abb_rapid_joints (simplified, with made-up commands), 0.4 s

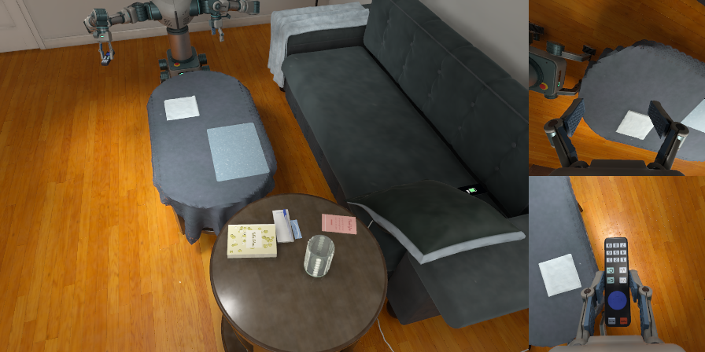R joints 128 59 -65 85 75 -102 37, 669 -437 392, 41 -10 -91, -27 -96 -1, 38. L joints 131 57 -74 123 109 -107 -1, 468 235 315, -1 0 -100, 94 33 -1, 96. Torso joints 27. Base. Camera 2718 -74 1521, -63 18 -75, 26 96 1
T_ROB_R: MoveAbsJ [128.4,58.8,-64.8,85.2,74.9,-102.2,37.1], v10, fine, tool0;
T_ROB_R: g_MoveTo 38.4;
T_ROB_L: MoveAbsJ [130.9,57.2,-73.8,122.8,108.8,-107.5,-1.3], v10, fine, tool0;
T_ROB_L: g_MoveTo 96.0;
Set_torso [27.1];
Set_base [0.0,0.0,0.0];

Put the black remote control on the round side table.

T_ROB_R: MoveAbsJ [136.9,54.4,-65.9,62.8,71.3,-103.2,17.8], v300, fine, tool0;
T_ROB_R: g_MoveTo 32.8;
